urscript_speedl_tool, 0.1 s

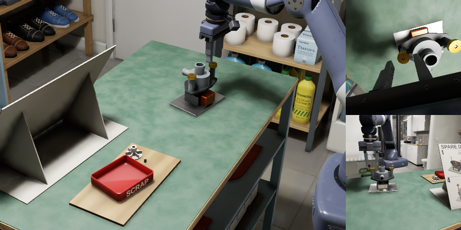R 157 818 1641, 1 100 0, -61 1 -79, 41. Camera 969, 2 54 84, 100 -3 0

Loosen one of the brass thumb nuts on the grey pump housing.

speedl(in_tool([-0.001, 0.003, 0.074, -0.04, -0.01, 0.00]), a=5)
rq_move(159)
